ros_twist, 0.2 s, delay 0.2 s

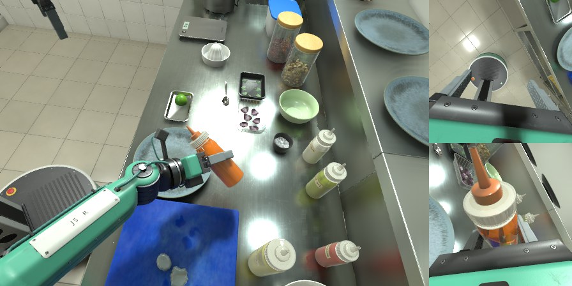R 657 -600 148, 95 -14 -28, 19 -47 87, 57. L 493 -91 304, 0 0 -100, 0 -100 0, 110. Camera 435 -794 672, 38 38 -84, 78 -62 7

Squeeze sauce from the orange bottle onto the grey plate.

right_twist: {linear: {x: 0.028, y: 0.111, z: 0.025}, angular: {x: -1.93, y: -0.13, z: 0.52}}
right_gripper: {position: 0.054}
left_twist: {linear: {x: 0.000, y: 0.000, z: 0.000}, angular: {x: 0.00, y: 0.00, z: 0.00}}
left_gripper: {position: 0.110}
